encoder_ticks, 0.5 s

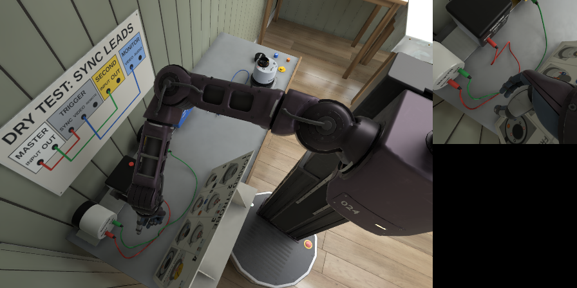R joints 55 81 -92 99 -106 48 14, 396 -420 898, 70 11 -71, -70 -13 -71, 24, tips 13 21 104, 20 58 105, 5 57 105, -9 33 55, -18 32 50. Torso joints 780. Base. Camera 390 -196 1644, -42 -26 -87, -59 81 5
2676,2970,1004,3170,843,2591,2209,24,13,21,104,20,58,105,5,57,105,-9,33,55,-18,32,50,780,0,0,2048

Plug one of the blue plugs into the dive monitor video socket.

2669,2958,995,3155,840,2577,2210,24,13,21,104,20,58,105,5,57,105,-9,33,55,-17,32,50,822,0,0,2048
